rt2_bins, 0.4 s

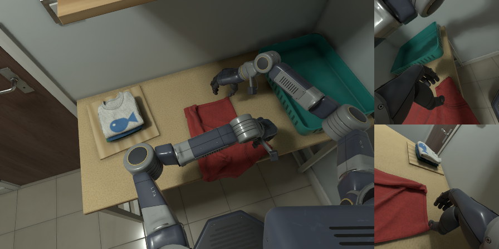R 646 -96 893, 5 10 -99, 49 87 11, 41, tips 15 19 124, 21 75 126, 4 75 125, -13 75 122, -28 77 109. L 396 -157 893, -1 4 -100, -33 94 4, 40, tips 15 -19 124, 21 -75 126, 4 -75 125, -13 -75 122, -27 -77 109. Base. Camera 131 126 1687, 46 -4 -88, -26 -96 -9

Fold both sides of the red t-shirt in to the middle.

0 128 116 105 114 135 145 146 128 128 128 128 128 128 128 128 128 128 128 128 128 128 128 128 107 105 123 127 128 147 128 128 128 128 128 128 128 128 128 128 127 128 128 128 128 128 128 128
